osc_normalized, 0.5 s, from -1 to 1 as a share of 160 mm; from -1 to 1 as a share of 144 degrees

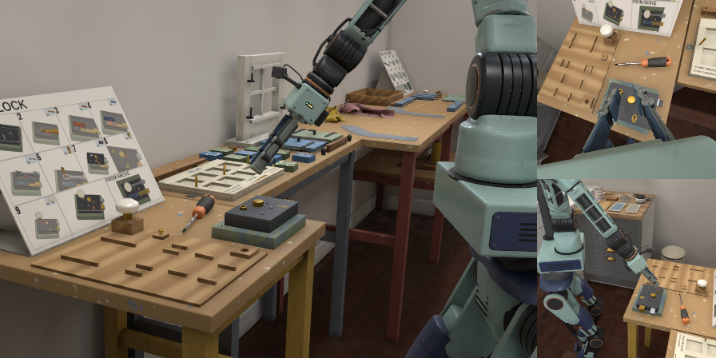R 418 -267 143, 58 5 -81, 10 -100 0, 30. Base. Camera 410 1008 429, -1 -97 -25, -100 0 4

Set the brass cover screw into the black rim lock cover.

[0.010, -0.005, 0.009, 0.000, -0.002, -0.002, 0.57, 0.000, 0.000, 0.000]
